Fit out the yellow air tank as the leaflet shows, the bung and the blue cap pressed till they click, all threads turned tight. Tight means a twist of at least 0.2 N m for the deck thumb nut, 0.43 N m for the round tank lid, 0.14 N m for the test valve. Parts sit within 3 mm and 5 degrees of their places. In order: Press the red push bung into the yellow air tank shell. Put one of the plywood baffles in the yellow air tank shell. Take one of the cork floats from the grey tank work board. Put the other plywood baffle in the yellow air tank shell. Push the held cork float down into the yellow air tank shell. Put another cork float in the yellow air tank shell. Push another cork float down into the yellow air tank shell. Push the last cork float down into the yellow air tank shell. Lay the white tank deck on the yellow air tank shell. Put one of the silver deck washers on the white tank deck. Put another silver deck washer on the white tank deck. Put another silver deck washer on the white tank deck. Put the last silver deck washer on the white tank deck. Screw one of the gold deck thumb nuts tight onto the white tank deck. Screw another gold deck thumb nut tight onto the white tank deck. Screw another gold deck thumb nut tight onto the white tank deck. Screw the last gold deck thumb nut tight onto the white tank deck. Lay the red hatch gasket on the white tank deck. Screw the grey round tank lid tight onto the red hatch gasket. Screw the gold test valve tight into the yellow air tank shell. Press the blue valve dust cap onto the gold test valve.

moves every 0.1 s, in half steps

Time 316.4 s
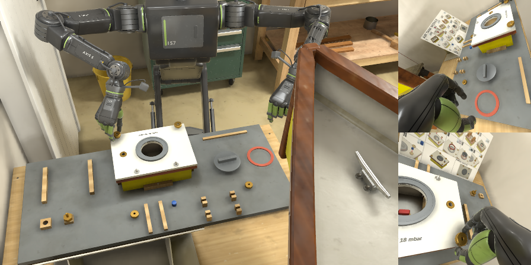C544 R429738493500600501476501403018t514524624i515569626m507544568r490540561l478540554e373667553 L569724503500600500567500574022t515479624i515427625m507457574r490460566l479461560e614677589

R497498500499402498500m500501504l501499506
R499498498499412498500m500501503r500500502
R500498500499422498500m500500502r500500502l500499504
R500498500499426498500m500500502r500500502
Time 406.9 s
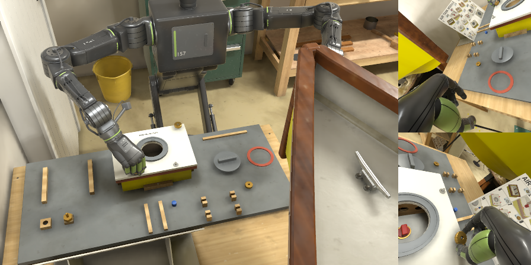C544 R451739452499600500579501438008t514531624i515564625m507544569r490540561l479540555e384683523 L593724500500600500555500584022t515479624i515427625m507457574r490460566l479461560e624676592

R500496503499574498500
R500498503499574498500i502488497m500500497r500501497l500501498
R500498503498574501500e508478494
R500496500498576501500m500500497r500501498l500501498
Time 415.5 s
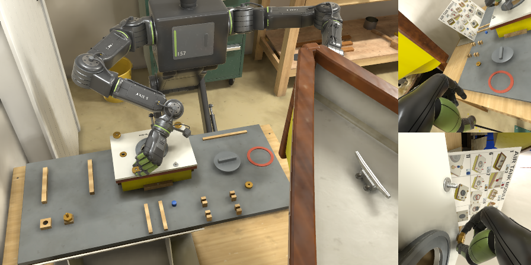C544 R452739453423562482522500403008t514531624i516563624m506545563r490543556l478542551e415679504 L593724500500600500555500584022t515479624i515427625m507457574r490460566l479461560e624676592

R499498498500514500500
R497498500
hold
hold
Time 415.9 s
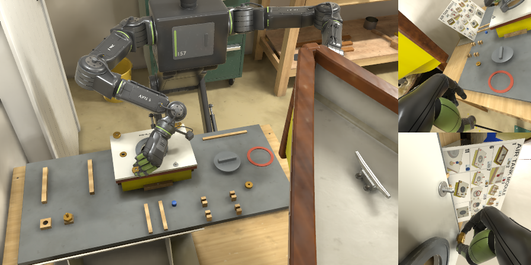C544 R452739453423562487517500401008t514531624i516563624m506545563r490543556l478542551e417679503 L593724500500600500555500584022t515479624i515427625m507457574r490460566l479461560e624676592

R497498500500508500500
R497498500500514500500t509545473i509457474
R497498500500516500500
R497498500500514500500
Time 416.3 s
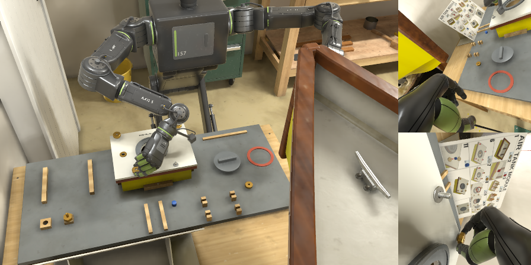C544 R452739453422562493508500400008t514531624i516563624m506545563r490543556l478542551e419680502 L593724500500600500554500584022t515479624i515427625m507457574r490460566l479461560e624676592

hold
R497498500500504500500
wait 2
Rt507536484i506466484
R497498502t503513496i502487496
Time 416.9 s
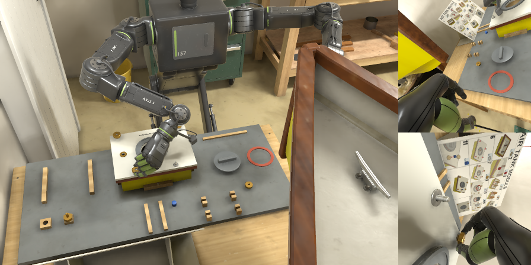C544 R452739453422562495506500400008t514531624i516563624m506545563r490543556l478542551e420681502 L593724500500600500555500584022t515479624i515427625m507457574r490460566l479461560e624676592

Rt500499500i500501500
R497498502t500498499i500504500
Rt500496499i500505500
Rt501490500i499510501m500499505r500498504l500500503
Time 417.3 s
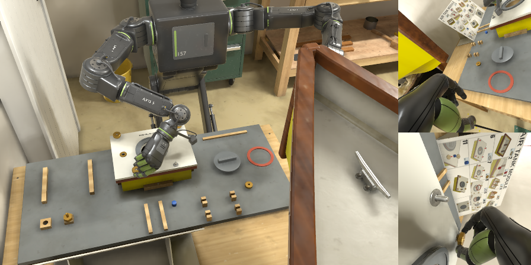C544 R452739453422562495506500400014t514527623i516567624m506545563r490543556l478542551e420680502 L593724500500600500555500584022t515479624i515427625m507457574r490460566l479461560e624676593

Rm500499506l500499503
Rt501495501i499503501m500500506r500498506l501498506
R497498502t501500500m500500506l500499503
R497488502501500494500i500498500m500500505r500500504l500500503
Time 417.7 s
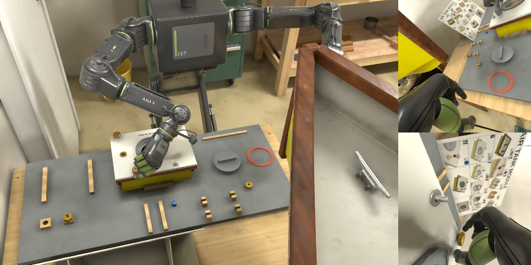C544 R452739453422562496505500400024t515519624i515574626m506544570r490541562l478540557e420680502 L593724500500600500555500584022t515479624i515427625m507457574r490460566l479461560e624676593

R496478501501500487500t500501500m500500502r500500502l500500502
R496470501502500472500m500500502r500500502
R491466501502500457500r500500502e438484523
R490464502501500453500l500500501e435484528
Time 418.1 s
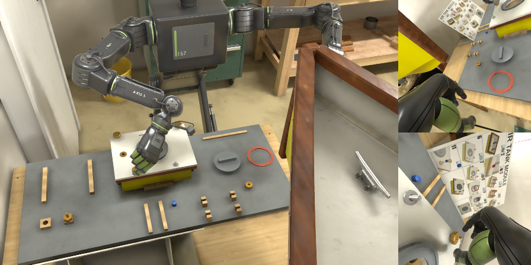C544 R452734453432573497505500400023t515520624i515573625m506544573r490541565l478540558e412678505 L593724500500600500555500584022t515479624i515427625m507457574r490460566l479461560e624676593

R491466501502500454500
R493474500504500463500l501499501
R496480501501500473500
R498490501500500486500
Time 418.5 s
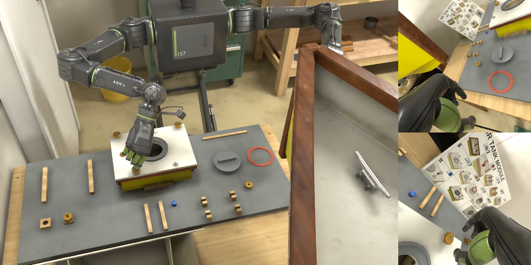C544 R452729453459591498505500400023t515520624i515573625m507544574r490541566l479539560e400677511 L593724500500600500555500584022t515479624i515427625m507457574r490460566l479461560e624676592

R498496501
hold
hold
R521504495500496497500
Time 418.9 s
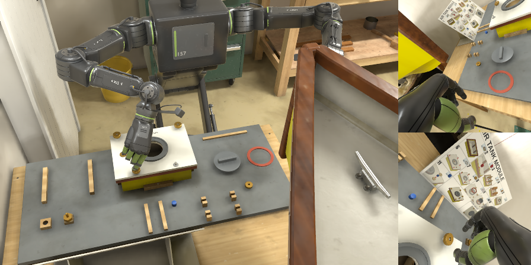C544 R452729453461592498506500400023t515520624i515573625m507544574r490541566l479539560e400677511 L593724500500600500555500584022t515479624i515427625m507457574r490460566l479461560e624676592

R546510490501492494500
R573516483501486492500
R590520479502480489500e552508473
R601522476501476487500e559508473
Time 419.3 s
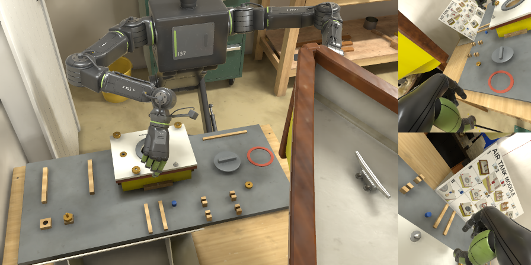C544 R469733448467594495518501402023t515520624i515573625m507544574r490541566l479539560e409679506 L593724500500600500555500584022t515479624i515427625m507457574r490460566l479461560e624676592

R601524476501474484500
R601524476503474483500
R600524479504474485500
R603524487504474485500
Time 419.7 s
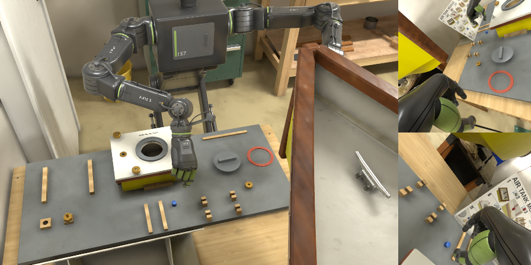C544 R489738444477597493534501406023t515520624i515573625m507544574r490541566l479539560e422683502 L593724500500600500555500584022t515479624i515427625m507457574r490460566l479461560e624676593

R604524496504474485500e564522487
R603526511504474485500e559520490
R599526524505474487500e559524493
R598528532505474487500e558530496
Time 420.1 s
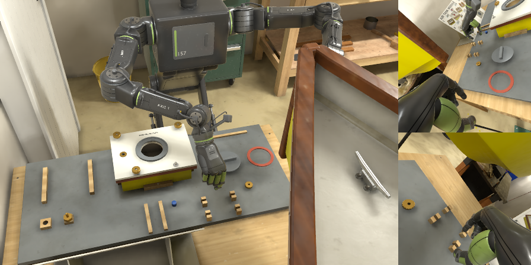C544 R515745446489599495554501416023t515520624i515573625m507544574r490541566l479539560e435688499 L593724500500600500555500584022t515479624i515427625m507457574r490460566l479461560e624676593

R597526535507476485500e556530500
R590524535508478487500e557524502
R579524533508480490500
R562516525504484492500
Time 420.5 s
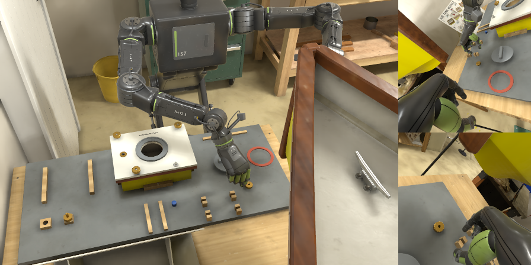C544 R535751453498600500566501425023t515520624i515573625m507544574r490541566l479539560e447693500 L593724500500600500555500584022t515479624i515427625m507457574r490460566l479461560e624676593

R545510520503488493500
R532506514
R522506511
R512502506
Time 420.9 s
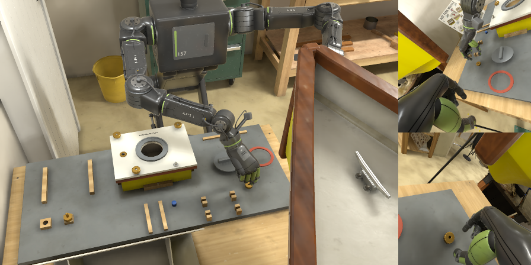C544 R542753456500600501569500428023t515520624i515573625m507544574r490541566l479539560e453696501 L593724500500600500555500584022t515479624i515427625m507457574r490460566l479461560e624676592

hold
hold
hold
hold
R503512505
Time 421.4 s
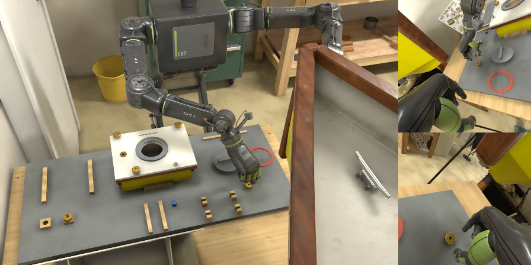C544 R542753456500600500569500428023t515520624i515573625m507544574r490541566l479539560e454696501 L593724500500600500555500584022t515479624i515427625m507457574r490460566l479461560e624676592

R512526506
R512536506
R508534504
R502528503
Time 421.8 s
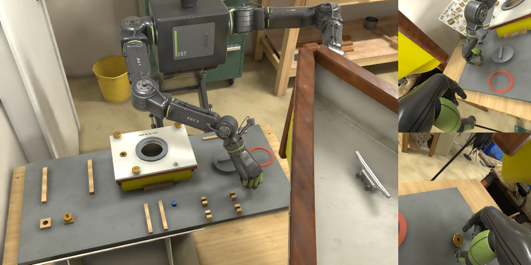C544 R545760457500600500569500428023t515520624i515573625m507544574r490541566l479539560e457700502 L593724500500600500555500584022t515479624i515427625m507457574r490460566l479461560e624676592

R500518503
R497512502
R497508502e506498501
hold
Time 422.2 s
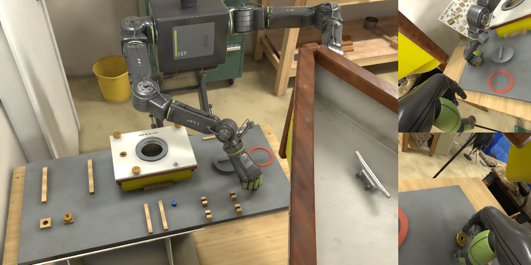C544 R545763457500600500569500428023t515520624i515573625m507544574r490541566l479539560e457702502 L593724500500600500555500584022t515479624i515427625m507457574r490460566l479461560e624676592

hold
hold
R498496501
R498494501
hold
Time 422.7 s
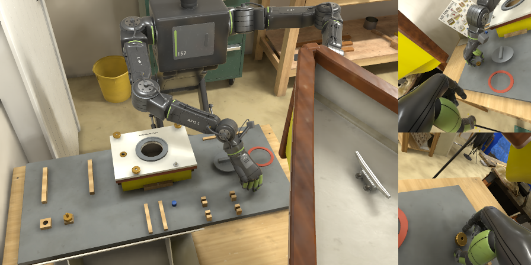C544 R545763457500600500569500428023t515520624i515573625m507544574r490541566l479539560e458701502 L593724500500600500555500584022t515479624i515427625m507457574r490460566l479461560e624676592

R498496501498500501500
R497496502t500504500i500495500
hold
Rt500504500i500495500
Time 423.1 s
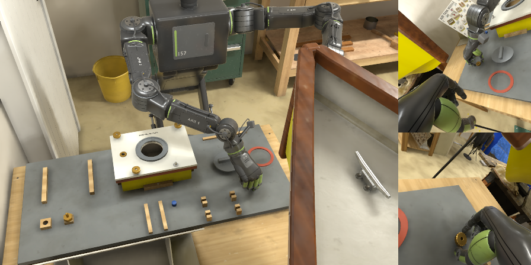C544 R545763457499600500569500428017t515524624i515569625m507544574r490541566l479539560e458701502 L593724500500600500555500584022t515479624i515427625m507457574r490460566l479461560e624676592

R498498501t500504500i500495500
Rt500504500i500495500
Rt500504500i500495500
Rt500504500
Rt500503499i500495498
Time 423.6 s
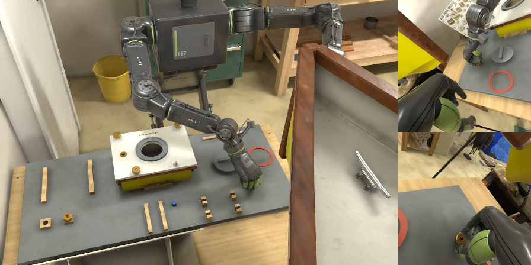C544 R545763457500600500569500428012t515527624i515564626m507544574r490541566l479539560e458701502 L593724500500600500555500584022t515479624i515427625m507457574r490460566l479461560e624676592

Rt501508498i502490497m500500498r500500498l500500498
Rt501514496i502485495m500500497r500500497
Rt501515496m500500497l501500497
Rt501516496i502486496m500500497r500500497
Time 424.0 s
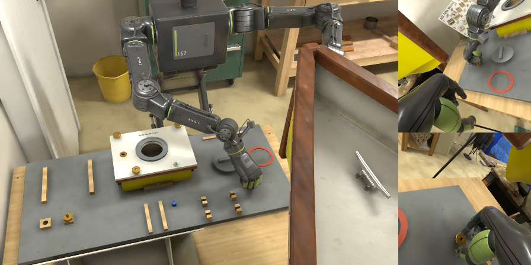C544 R545763457499600500569500428010t515528624i515562625m507544572r490541564l479539558e458701502 L593724500500600500555500584022t515479624i515427625m507457574r490460566l479461560e624676592

Rt502516495i503485495m500500497r500500497l501501497
Rm500500497r500500497
Rt502516495m500500497r500500497l500500498
R497496502i502484494m500500497r500500497l500500498
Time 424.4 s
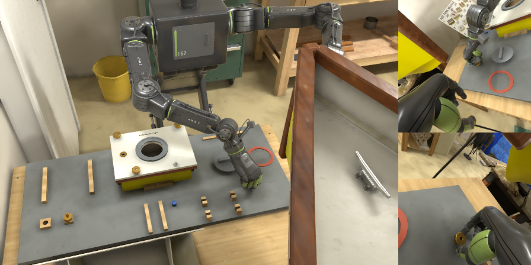C544 R545763457499600500569500428009t515529624i516562625m507544568r491540560l479540554e458701502 L593724500500600500555500584022t515479624i515427625m507457574r490460566l479461560e624676593

R492486503m500500497l500500498
R486472505m500500497r499501498l500501498
R468462510
R445456516i502484495m500501498l500501499
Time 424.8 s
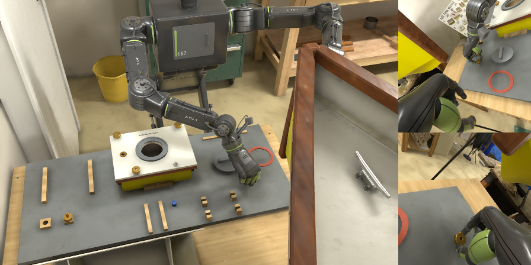C544 R542758458500600500569500428009t515529624i516562625m507544564r490541557l479540552e453698501 L593724500500600500555500584022t515479624i515427625m507457574r490460566l479461560e624676593

R423448522r500501499l500501499
R409442527500498500500
R417444524500488500500e414470499
R435452518503476500500r500502499e430474505
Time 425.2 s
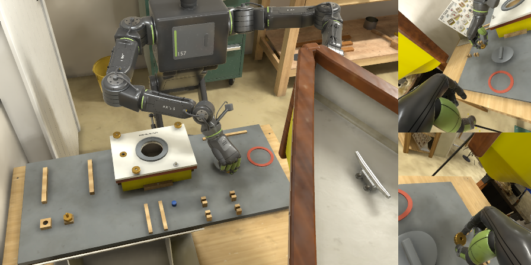C544 R525747462500600499572499430010t515529624i515562625m507545563r490542556l478541551e433692500 L593724500500600500555500584022t515479624i515427625m507457574r490460566l479461560e624676593

R445456512503460500500e441480507
R450454508501446502500
R449452507500438500500
R447452505502434499500
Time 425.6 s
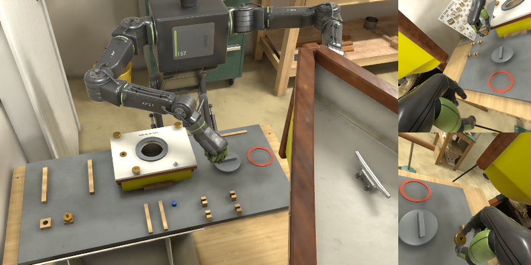C544 R514737464500600499592500460010t515529624i515562625m507545563r490543556l478541551e421689502 L593724500500600500555500584022t515479624i515427625m507457574r490460566l479461560e624676593

R442462504503434500500
R435470504500434500500
R432482504500434500500
R432492504500434500500
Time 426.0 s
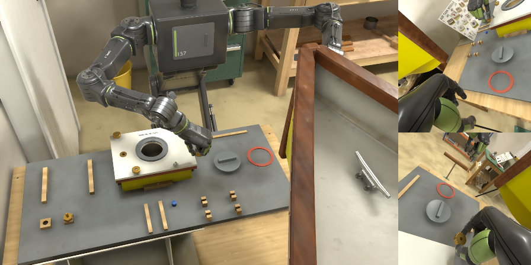C544 R501731465500600499600500508010t515529624i515562625m507545563r490543556l478541551e416691503 L593724500500600500555500584022t515479624i515427625m507457574r490460566l479461560e624676593

R439498506503442500500
R447498505503452500500e506498498
R459498504501464502500
R465498502500476500500
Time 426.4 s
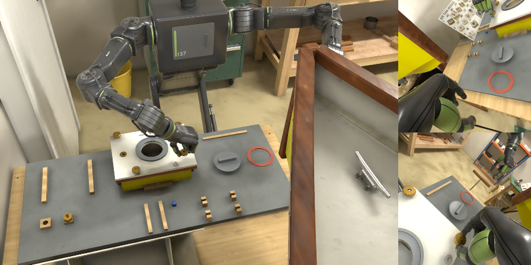C544 R489731465500600500590500543010t515529624i515562625m507545563r490543556l478541551e416692503 L593724500500600500555500584022t515479624i515427625m507457574r490460566l479461560e624676593

R470498502500488500500
R472500502
R483498504
R492498503
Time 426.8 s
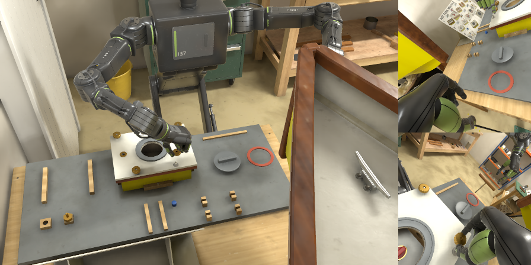C544 R484731466500600500588500548010t515529624i515562625m507545563r490543556l478541551e414692504 L593724500500600500555500584022t515479624i515427625m507457574r490460566l479461560e624676593

hold
hold
R497502492
R495504482
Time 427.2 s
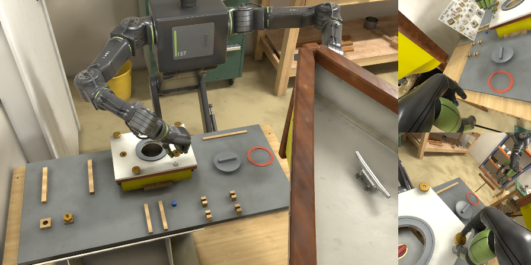C544 R484731464500600500588500548010t515529624i515562625m507545563r490543556l478541551e414692504 L593724500500600500555500584022t515479624i515427625m507457574r490460566l479461560e624676593

R494506477501500502500
R496508481
R498508487
R498508494
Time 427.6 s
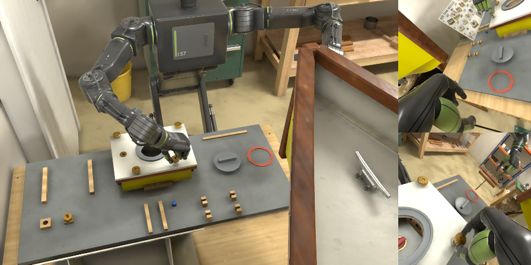C544 R483734460499600501588500548010t515529624i515562625m507545563r490543556l478541551e418693502 L593724500500600500555500584022t515479624i515427625m507457574r490460566l479461560e624676593

R497506500
R497506502
R498504501
R498504501
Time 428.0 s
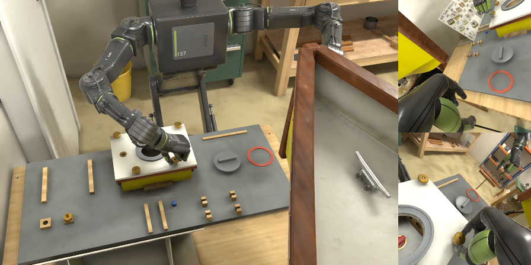C544 R483735460499600500588500548009t515529624i515562625m507545563r490543556l478541551e418693502 L593724500500600500555500584022t515479624i515427625m507457574r490460566l479461560e624676593

R498506501
R497506502
R497506502
hold
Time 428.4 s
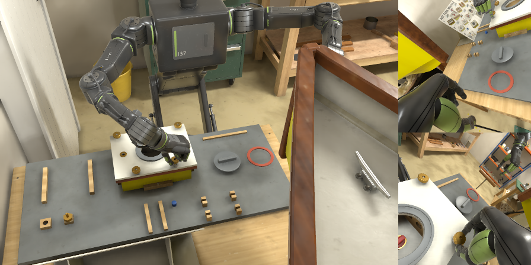C544 R483735460500600500588500548009t515530624i515561625m507545563r490543556l478541551e418694502 L593724500500600500555500584022t515479624i515427625m507457574r490460566l479461560e624676593

hold
R498496504
R499488508
R500482517
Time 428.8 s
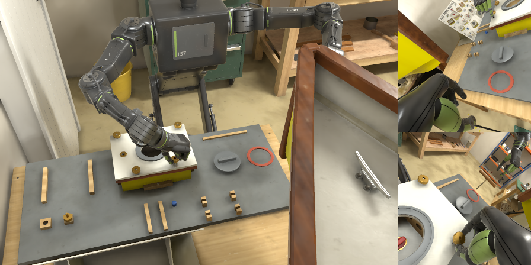C544 R483734461499600500588501548009t515530624i515562625m507545563r490543556l478541551e418694503 L593724500500600500555500584022t515479624i515427625m507457574r490460566l479461560e624676593

R500478524
R501480526
R502486523e490492502
Re497492500
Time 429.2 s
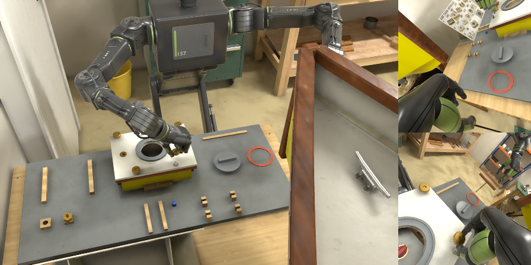C544 R484731465499600500588501548009t515530624i515562625m507545563r490543556l478541551e415692504 L593724500500600500555500584022t515479624i515427625m507457574r490460566l479461560e624676593

R499498506502500499500
hold
hold
R498500490
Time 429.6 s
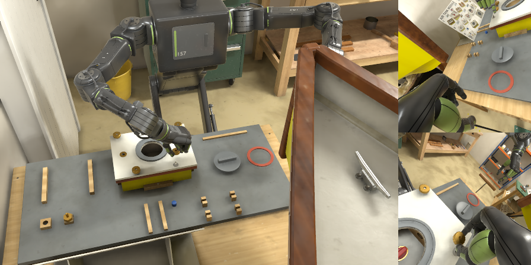C544 R484731465500600501588500548009t515530624i515562625m507545563r490543556l478541551e414692504 L593724500500600500555500584022t515479624i515427625m507457574r490460566l479461560e624676593

R497502478
R499506474499498498500
R498508477
R497510485
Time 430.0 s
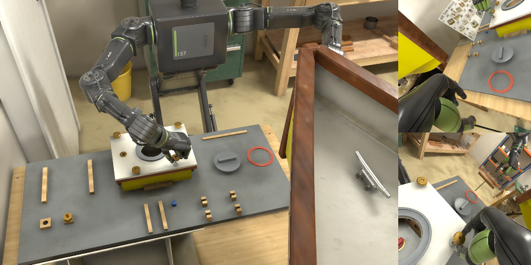C544 R484733460500600501587499549009t515530624i515561625m507545563r490543556l478541551e419692502 L593724500500600500555500584022t515479624i515427625m507457574r490460566l479461560e624676593

R497510495
R497506500
R500502500
R500500503
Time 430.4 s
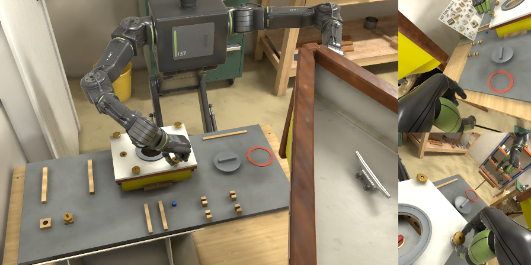C544 R484735459500600500587500549009t515530624i515562625m507545563r490543556l478541551e420693502 L593724500500600500555500584022t515479624i515427625m507457574r490460566l479461560e624676593

R498502504
hold
R497500502
R496500501t503516496i503484494
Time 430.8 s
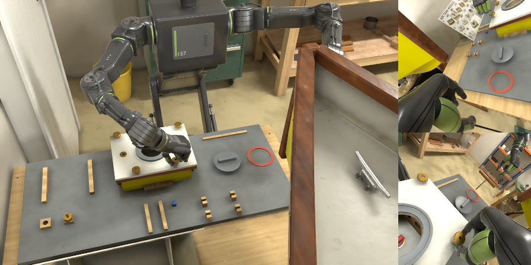C544 R484735459500600500587500549009t515530624i515561625m507545563r490543556l478541551e419694502 L593724500500600500555500584022t515479624i515427625m507457574r490460566l479461560e624676593

R496502501
R497502500
R500502500
hold
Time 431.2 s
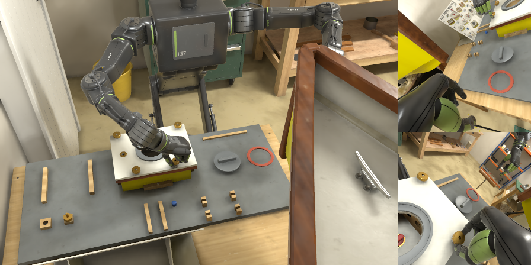C544 R484736459500600500587500549009t517530624i516561625m507545563r490543556l478541551e420694502 L593724500500600500555500584022t515479624i515427625m507457574r490460566l479461560e624676593

R498500504
hold
hold
R498498501
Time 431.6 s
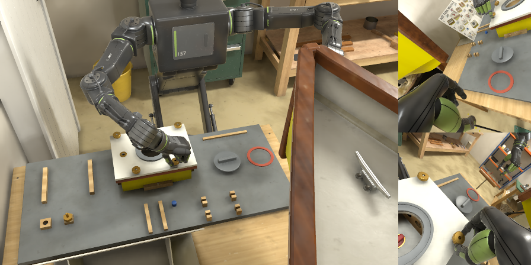C544 R484736459500600500587500549009t517530624i516561625m507545563r490543556l478541551e419694502 L593724500500600500555500584022t515479624i515427625m507457574r490460566l479461560e624676593

hold
hold
R500502503t500515495i502485495
R500504503502504499500
R497504502502522499500t500513496i502486496
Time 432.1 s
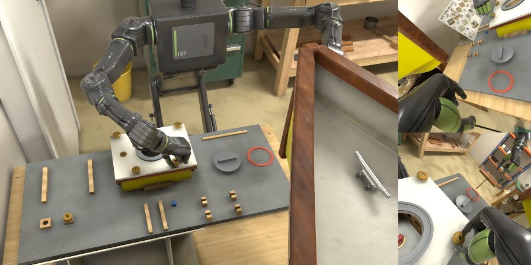C544 R484737459500600501588499548009t516529624i516561625m507545563r490543556l478541551e419695502 L593724500500600500555500584022t515479624i515427625m507457574r490460566l479461560e624676593

R496500501499542498500i502487496
R493500500499552498500i502488496e447498518
R496498501500550500500
R496498501500532500500
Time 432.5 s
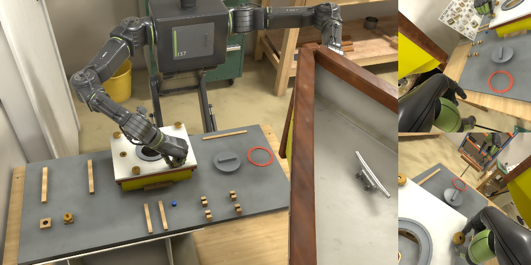C544 R483737459501600500599499515009t515530624i516561625m507545563r490543556l478541551e409694506 L593724501500600500555500584022t515479624i515427625m507457574r490460566l479461560e624677593

Rt502512497
hold
hold
R497500507500482500500t502509498i501491498
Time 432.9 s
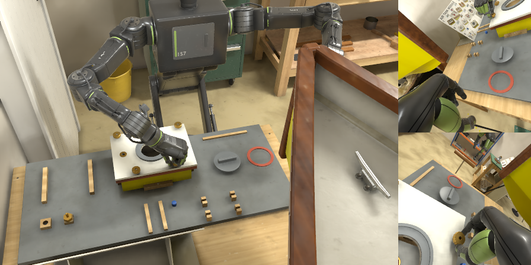C544 R483737459501600500599499511009t515529624i516561625m507545563r490543556l478541551e408694506 L593724500500600500555500584022t515479624i515427625m507457574r490460566l479461560e624676592

R496500512500464503500t501502500i500499500m499499512r500497510l501498509
R498500511500456503500t501506499i501493498m499499510r500497509l501498508
R499500508500458500500t501511497i502487496m500500504r500499504l500499503
R497500507500470500500t502513497i503485495m500500497r500500497l500500498
